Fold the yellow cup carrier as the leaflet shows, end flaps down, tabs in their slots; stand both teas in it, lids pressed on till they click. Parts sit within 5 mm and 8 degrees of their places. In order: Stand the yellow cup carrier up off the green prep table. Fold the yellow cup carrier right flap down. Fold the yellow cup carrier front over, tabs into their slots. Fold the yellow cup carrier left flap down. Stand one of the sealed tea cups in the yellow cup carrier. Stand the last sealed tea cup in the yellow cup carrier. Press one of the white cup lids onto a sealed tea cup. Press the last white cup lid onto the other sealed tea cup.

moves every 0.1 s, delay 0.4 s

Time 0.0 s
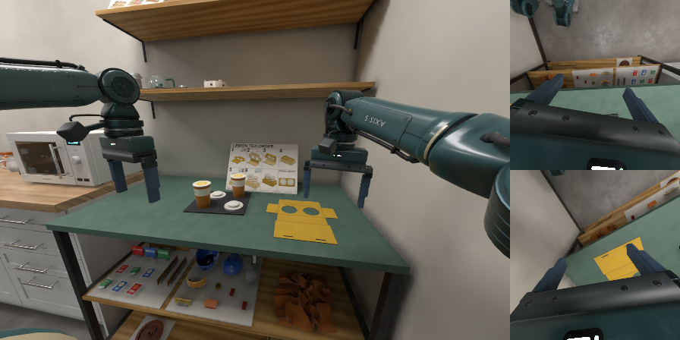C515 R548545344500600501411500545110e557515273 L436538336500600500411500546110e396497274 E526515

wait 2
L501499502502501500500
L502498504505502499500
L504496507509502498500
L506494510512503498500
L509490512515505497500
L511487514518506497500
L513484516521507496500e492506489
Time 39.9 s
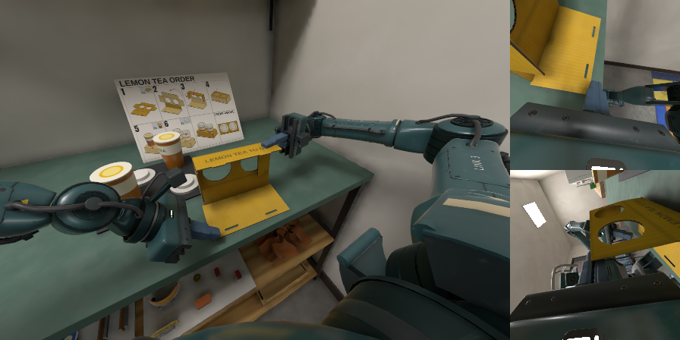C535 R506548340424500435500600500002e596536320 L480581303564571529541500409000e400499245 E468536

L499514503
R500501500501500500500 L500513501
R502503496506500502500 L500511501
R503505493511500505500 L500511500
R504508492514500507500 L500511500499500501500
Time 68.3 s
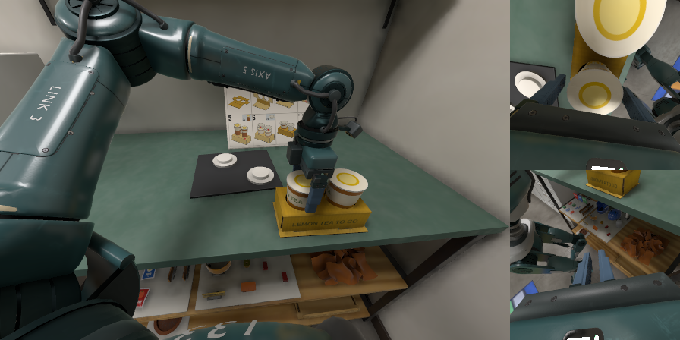C535 R606570252429556543552500586014e614549160 L527567320500600500506500400102e454498320 E524536

L483482532
L480494541
L479501543500500501468
L480510542
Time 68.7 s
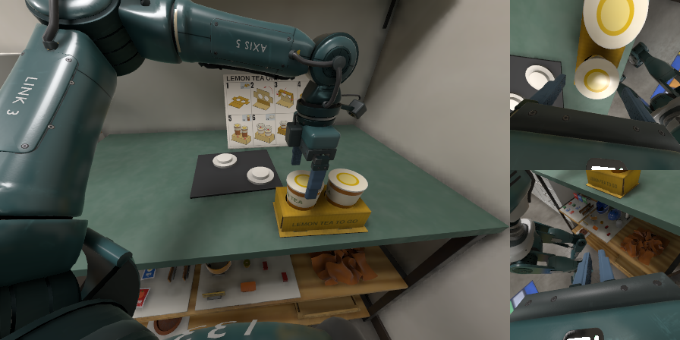C535 R606570252429556543552500586014e614549160 L525556321500600500506500400102e451494317 E524536

L482520537e491513507
L484531532e492515508
L485538528e492518510
L486542525e493520510
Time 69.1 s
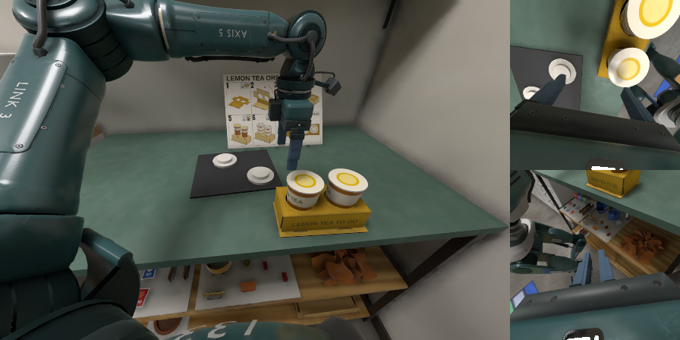C535 R606570252429556543552500586014e614549160 L517551337500600500505500400098e445497319 E524536

L487540522e495519509
L491530516
L495518510
L497508505
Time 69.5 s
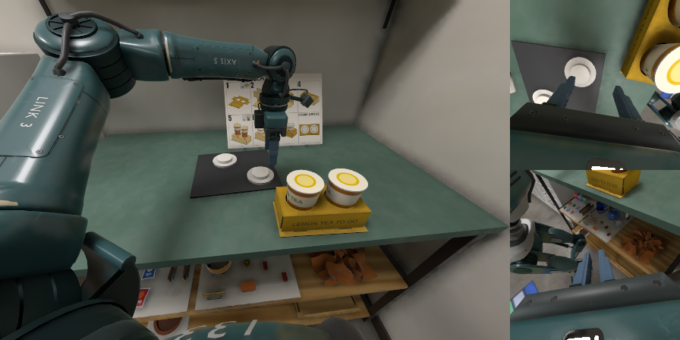C535 R606570252429556543552500586014e614549160 L510564352500600500506500400070e442504323 E524536

L499503502
L500501501
hold
hold
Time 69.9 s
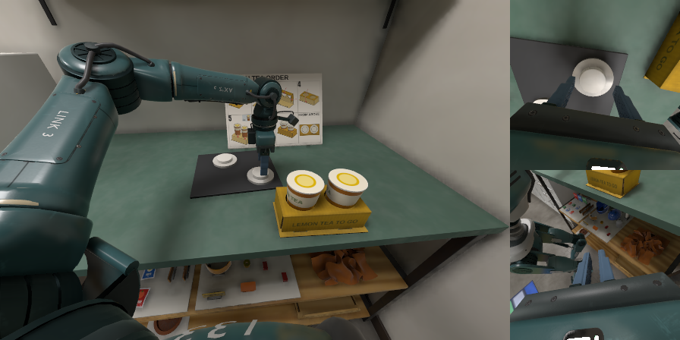C535 R606570252429556543552500586014e614549160 L506577359500600500506500400070e440510326 E524536

hold
L498506500
L496512500
L497514500
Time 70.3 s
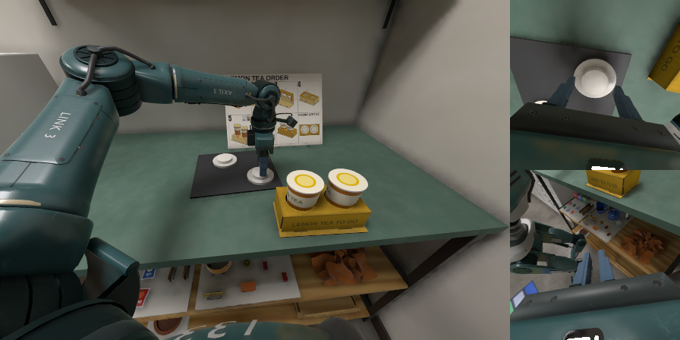C535 R606570252429556543552500586014e614549160 L506578360500600500506500400070e440511326 E524536

L499513500500500500480
L500508500
L500503500
hold
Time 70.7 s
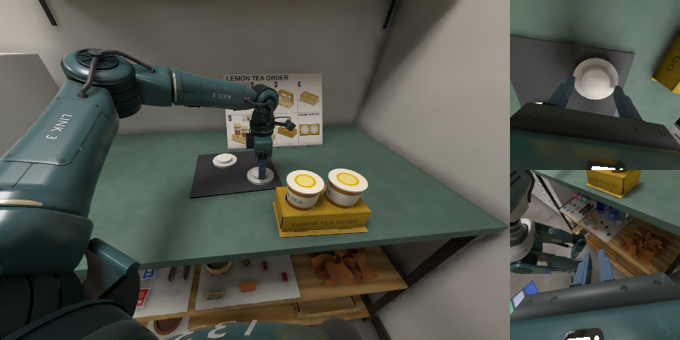C535 R606570252429556543552500586014e614549160 L505581360500600500506500400070e439512327 E524536

hold
hold
L500500500500500500494
hold
